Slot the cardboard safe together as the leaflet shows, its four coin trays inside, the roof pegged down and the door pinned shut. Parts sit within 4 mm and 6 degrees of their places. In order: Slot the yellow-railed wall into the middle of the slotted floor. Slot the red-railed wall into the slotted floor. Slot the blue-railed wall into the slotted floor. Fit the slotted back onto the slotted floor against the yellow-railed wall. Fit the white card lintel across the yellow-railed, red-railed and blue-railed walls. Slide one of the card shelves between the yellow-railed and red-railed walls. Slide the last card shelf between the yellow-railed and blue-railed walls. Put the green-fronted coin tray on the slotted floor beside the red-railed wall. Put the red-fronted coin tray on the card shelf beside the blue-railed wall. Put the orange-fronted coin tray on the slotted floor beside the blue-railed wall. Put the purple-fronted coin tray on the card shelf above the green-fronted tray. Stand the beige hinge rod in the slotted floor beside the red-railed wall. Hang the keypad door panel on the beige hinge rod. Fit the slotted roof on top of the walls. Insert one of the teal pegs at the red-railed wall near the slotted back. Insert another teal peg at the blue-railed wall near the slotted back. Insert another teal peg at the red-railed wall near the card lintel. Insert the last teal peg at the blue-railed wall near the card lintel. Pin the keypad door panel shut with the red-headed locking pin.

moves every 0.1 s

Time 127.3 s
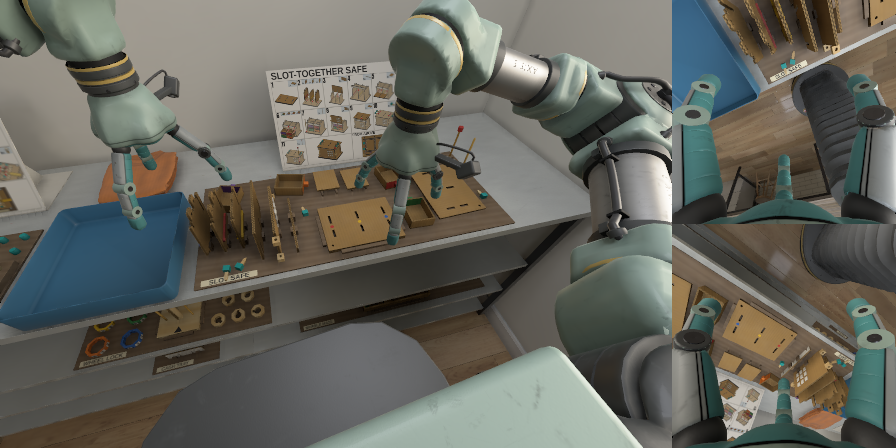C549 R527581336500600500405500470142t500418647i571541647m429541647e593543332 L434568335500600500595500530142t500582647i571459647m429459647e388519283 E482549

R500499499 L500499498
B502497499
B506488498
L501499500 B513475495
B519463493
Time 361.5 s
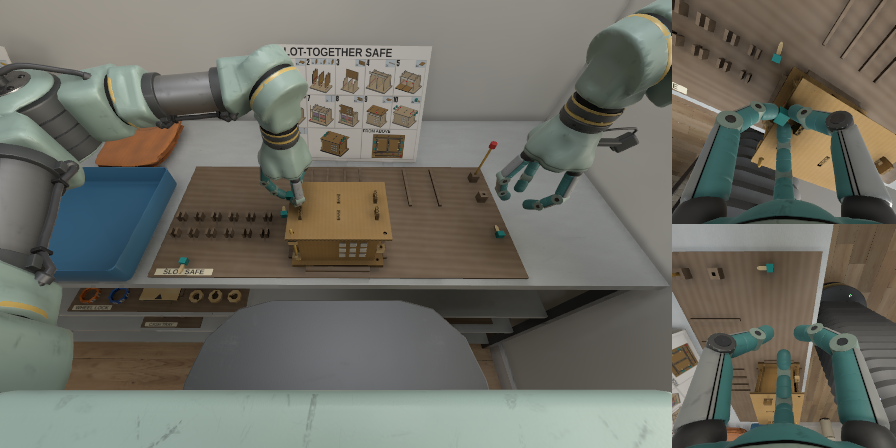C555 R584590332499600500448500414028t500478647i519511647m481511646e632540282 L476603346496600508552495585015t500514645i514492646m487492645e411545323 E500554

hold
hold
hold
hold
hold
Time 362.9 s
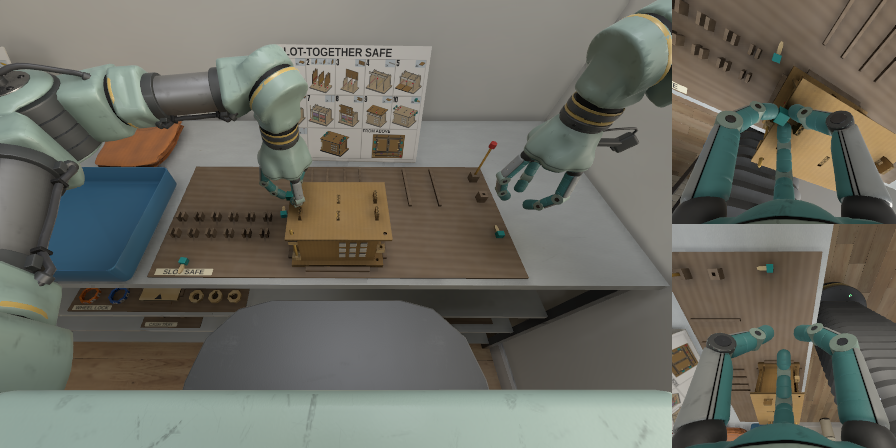C555 R584590332499600500448500414028t500478647i519511647m481511646e632540281 L476603346496600508552495585016t500515646i515492646m487492645e411545323 E500554

Lt500503500i502498500m497498500
Lt500503500i503498500m496498501
Lm496498501
Li501500500m496498501
Lm495497501
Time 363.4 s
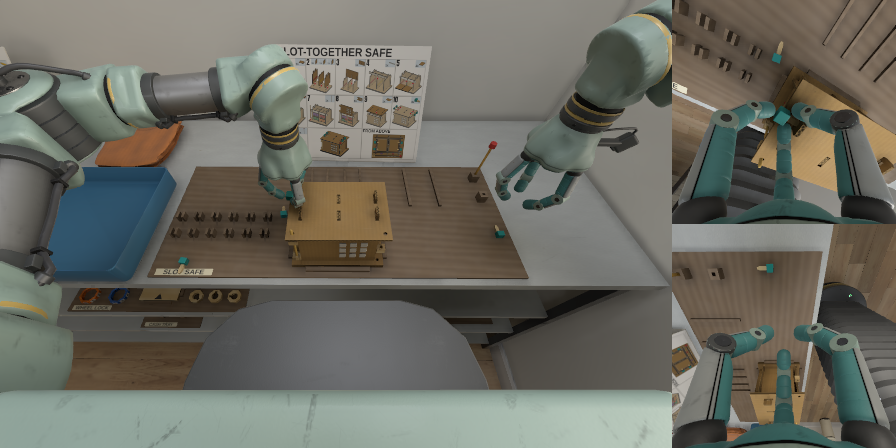C555 R584590332499600500448500414028t500478647i519511647m481511646e632540281 L476603346496600508552495585022t500519646i518490646m486492645e411545323 E500554

L498498499499500495500
L497497499498500487500m494497502
L496495499496501476500
L494494499495501467500
L495493500495501467500t500501500m499500500
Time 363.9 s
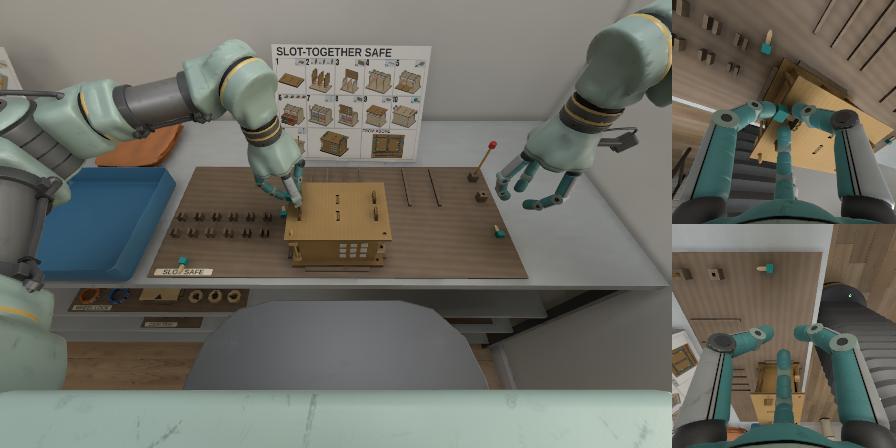C555 R584590332499600500448500414028t500478647i519511647m481511646e632540281 L476602346519598503551488585026t500519646i518490646m480489646e400553318 E500554

L498494500496500474500t500502500i501499500m501500500
L504495500498500484500t500503501
L509498499
L510499499500500497500
L510499499i501499501
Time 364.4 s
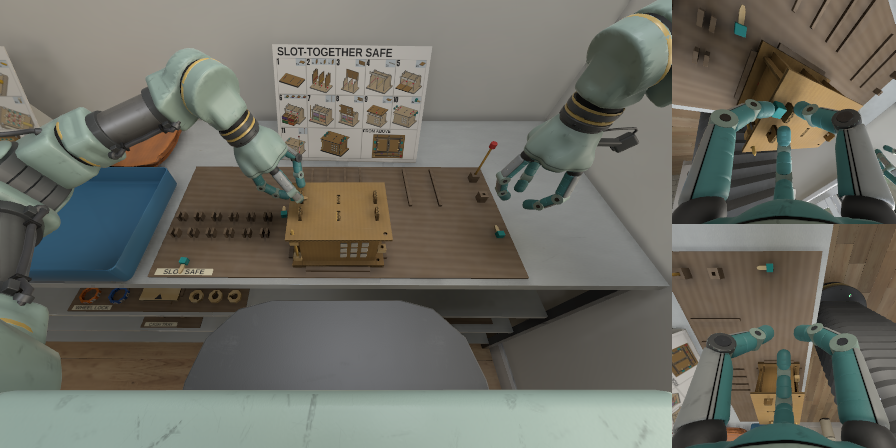C555 R584590332499600500448500414028t500478647i519511647m481511646e632540281 L479601346542591499547479586028t500522647i519490646m481489646e394562313 E500554

L506499499
hold
hold
hold
hold
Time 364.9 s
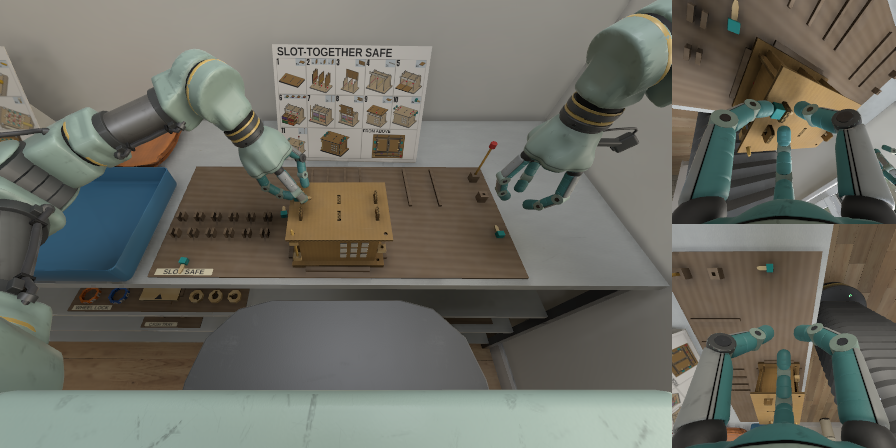C555 R584590332499600500448500414028t500478647i519511647m481511646e632540282 L481601346542591499547479586029t500522647i520489647m481489646e395562314 E500554

R504508500500503499500t500499500i501501500m499501500 L494490498500499500500
R509518502500507499500 L486482498500497501500
R516533504500513500500 L470479495498489504500
R521543506500518500500 L455483491495480508500
R525552506500521500500 L443488487493473511500
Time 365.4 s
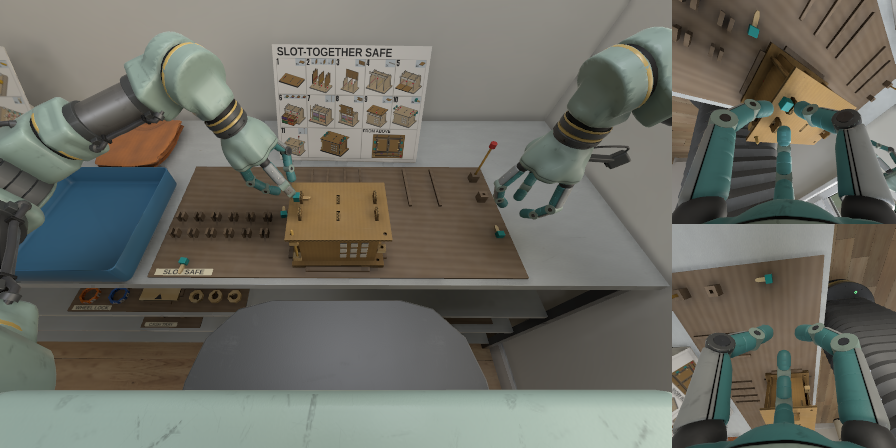C555 R588599334500600500438500422030t500477647i520511647m480511647e634545280 L472595345539592502538482591029t500522647i520489647m481489646e389558311 E500554

R527555507500522500500 L436490486493469512500
R526554507501522500500 L434491486493467513500
R525549507501520500500 L434491486493467513500
R520540505501516499500 L435492486492467513500
R515529504500512499500 L435492486492467513500
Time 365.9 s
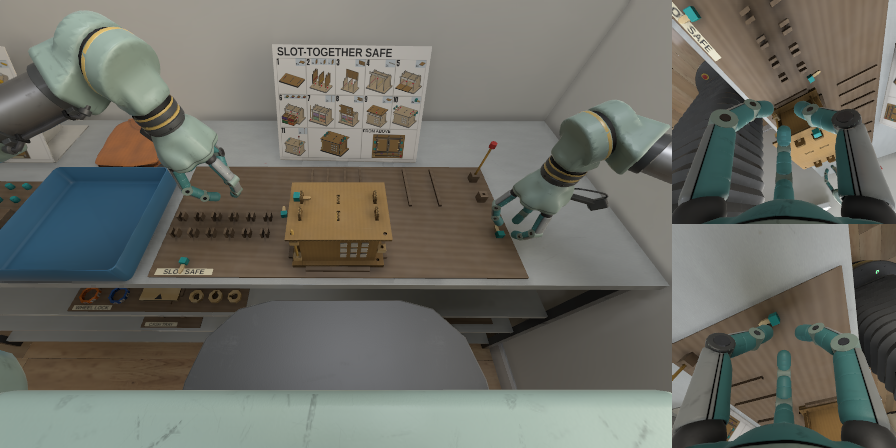C555 R600622337500600500417500444030t500477647i520512647m480512647e635555276 L444592340519598506493495600029t500522647i520489647m481489646e376550299 E500554

R508516502 L438492487493468512500
L443493488494471511500
R500500499501501500500 L454494490495477509500
L466495492496483507500
L480497495497490505500
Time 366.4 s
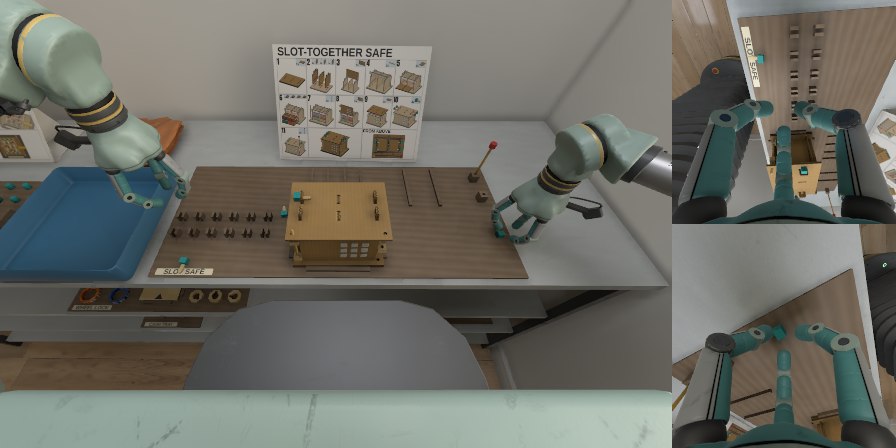C555 R602626338500600500414500449030t500477647i520512647m480512647e636557276 L421590336502600501455500589029t500522647i520489647m481489646e368545289 E500554

hold
hold
hold
R498507499
R497514499500501500500
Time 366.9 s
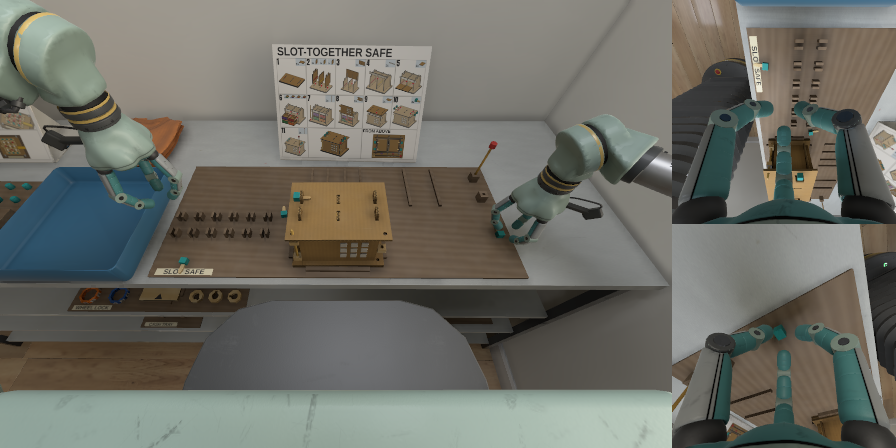C555 R602627338500600500414500449030t500477647i520512647m480512647e635557276 L418590335500600500451500587029t500522647i520489647m481489646e368544288 E500554

R497520499
R499518499500501500500
R500512499
R500505499
hold
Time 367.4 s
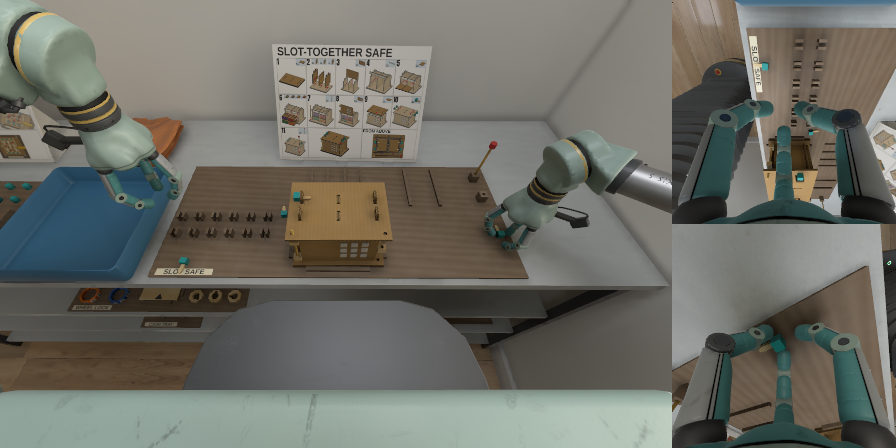C555 R601634338500600500413500450030t500477647i520512647m480512647e635560277 L419589335500600500452500587029t500522647i520489647m481489646e368544288 E500554

Rt500505500i496498500m503498500
Rt500512500i490494500m510494500
Rt500512500i490494500m510494500
Rt500503499i496498499m504498499
Rt500504496i495497496m506496495
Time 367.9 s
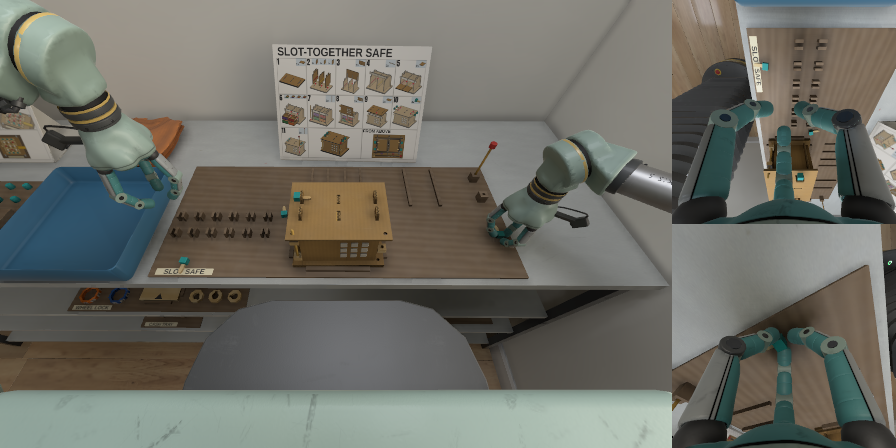C555 R601633338500600500413500450014t500485648i511507647m486509648e635560277 L419590335500600500452500587029t500522647i520489647m481489646e368544288 E500554

Rm506495495
Rt500508497i495497497m507494496
R500493499t500507498i497498499
R499488499
R499484499m506492497
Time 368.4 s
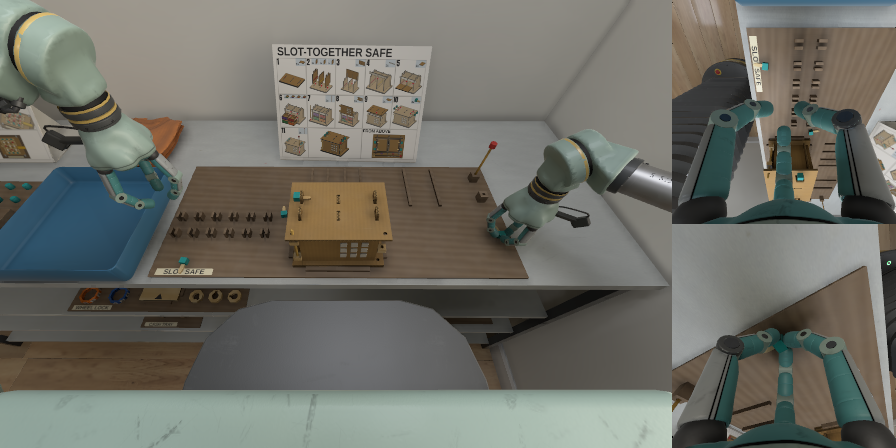C555 R601632338500600500413500450010t500486646i507504643m487510646e635560277 L419590335500600500452500587029t500522647i520489647m481489646e368544288 E500554

R499485499
hold
R500494499m505491497
hold
hold
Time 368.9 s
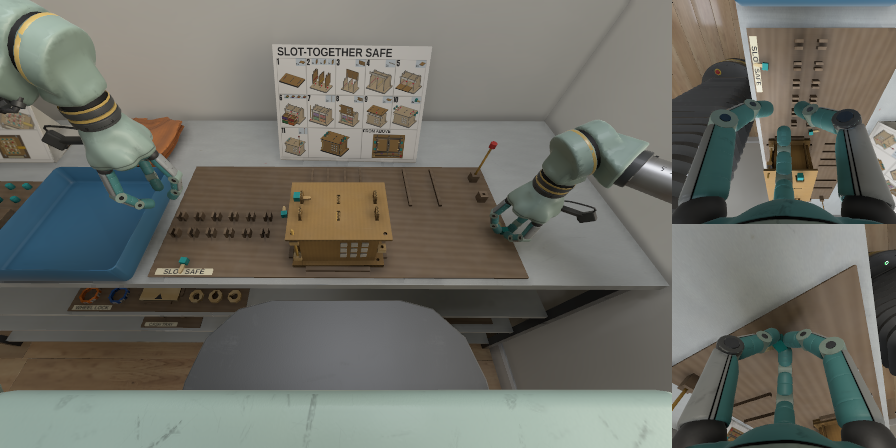C555 R601629338500600500413500450010t500486647i507504643m487509647e635558277 L419589335500600500452500587029t500522647i520489647m481489646e368544288 E500554

R500499499
R500497499
R500489499
R500477499
R500461499
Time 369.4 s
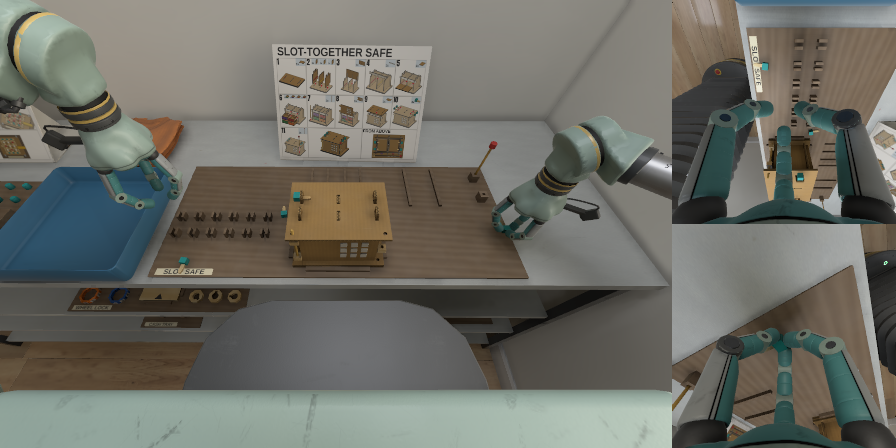C555 R601626338500600500413500451010t500486647i507504643m486509647e635557276 L419590335500600500452500587029t500522647i520489647m481489646e368544288 E500554

R499448499i499501500m505490496
R494439499500497500500
R486437500499492500500i499499500m506491496
R470445502499482499500
R455458504498472499500
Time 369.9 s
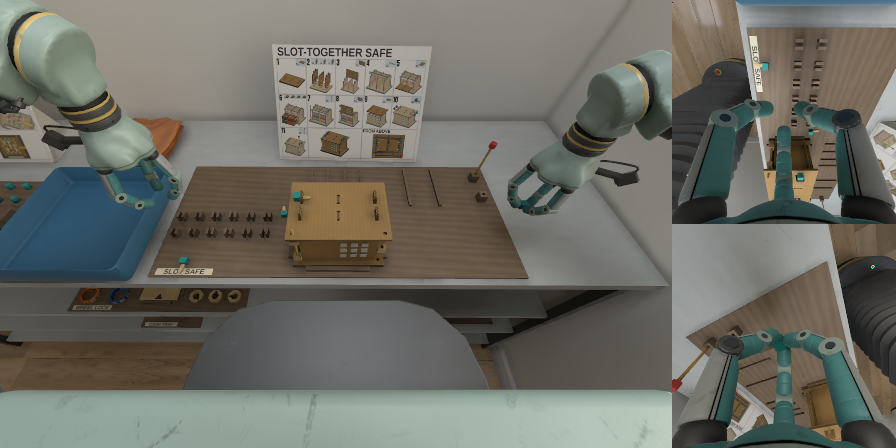C555 R597602338500600500418500443010t500485647i506504644m486509647e634548279 L419589335500600500452500587029t500522647i520489647m481489646e368544288 E500554

R442474505498464499500
R436486505498460499500
R433494505498458498500
R432498505498458498500
R432499505498458499500
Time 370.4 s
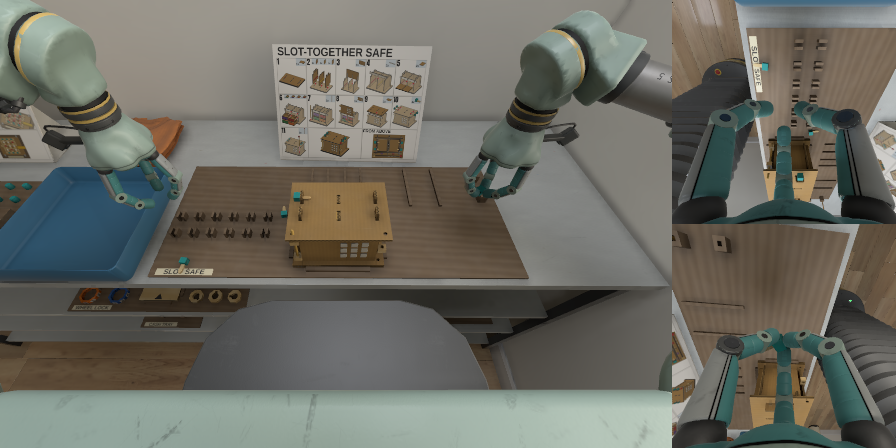C555 R571596341504600498462499407010t500485647i506504644m486508647e622542297 L419590335500600500452500587029t500522647i520489647m481489646e368544288 E500554

R432499505498458499500
R433499505498458499500
R433500505498458499500i500501500
R437503504498460499500
R444507504498464499500
